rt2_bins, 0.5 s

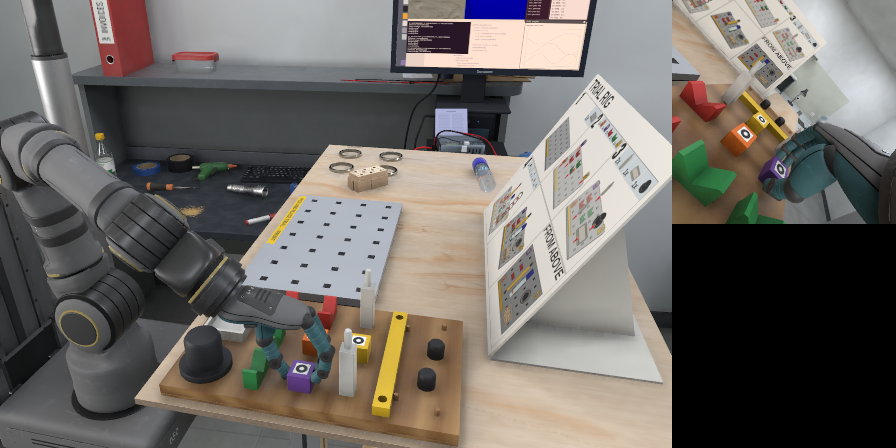R 433 -156 37, 25 0 -97, 97 0 25, 25, tips 13 20 105, 18 58 105, 4 57 106. Base. Camera 576 -590 438, -21 87 -44, 97 23 -1

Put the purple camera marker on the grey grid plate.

0 128 133 156 128 128 128 230 129 139 125 128 123 126 128 125 126 128 128 128
